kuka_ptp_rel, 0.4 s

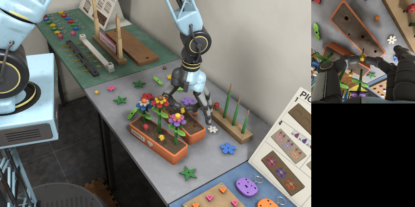R joints -9 33 -8 122 10 29 21, 589 26 112, -5 1 -100, 88 -46 -5, 12, tips 0 -21 158, 30 94 177, 0 15 160, -30 94 177. Torso joints 497. Camera 276 -736 794, 21 75 -63, 97 -25 2

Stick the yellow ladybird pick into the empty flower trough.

PTP_REL {A1 0.35, A2 1.00, A3 0.30, A4 -0.18, A5 0.25, A6 -0.71, A7 -0.31}
GRIP(0.0)
